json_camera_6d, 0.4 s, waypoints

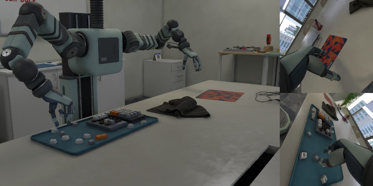R -246 95 957, 2 98 21, 95 -8 31, 13, tips 13 21 105, 13 57 105, 5 36 62, -8 34 55. L 277 -134 1635, 1 98 20, -73 -13 67, 77, tips 12 6 104, 17 -82 106, 4 -85 105, -11 -85 102. Base. Camera 334, -1 -98 -20
{"right": {"position": [-0.246, 0.095, 0.957], "rotation": [-0.317, -0.198, 0.928, 0.948, -0.082, 0.307], "gripper": 0.013, "thumb": [0.013, 0.021, 0.105], "index": [0.013, 0.057, 0.105], "middle": [0.005, 0.036, 0.062], "ring": [-0.008, 0.034, 0.055]}, "left": {"position": [0.277, -0.134, 1.635], "rotation": [-0.682, 0.152, -0.715, -0.731, -0.129, 0.670], "gripper": 0.077, "thumb": [0.012, 0.006, 0.104], "index": [0.017, -0.082, 0.106], "middle": [0.004, -0.085, 0.105], "ring": [-0.011, -0.085, 0.102]}, "base": [0.000, 0.000, 0.000]}

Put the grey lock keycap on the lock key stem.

{"right": {"position": [-0.246, 0.124, 0.965], "rotation": [-0.309, -0.199, 0.930, 0.951, -0.080, 0.299], "gripper": 0.014, "thumb": [0.013, 0.021, 0.105], "index": [0.013, 0.057, 0.105], "middle": [0.005, 0.037, 0.062], "ring": [-0.008, 0.034, 0.056]}, "left": {"position": [0.277, -0.134, 1.635], "rotation": [-0.682, 0.152, -0.715, -0.731, -0.129, 0.670], "gripper": 0.077, "thumb": [0.012, 0.006, 0.104], "index": [0.018, -0.085, 0.105], "middle": [0.004, -0.085, 0.105], "ring": [-0.011, -0.084, 0.102]}, "base": [0.000, 0.000, 0.000]}
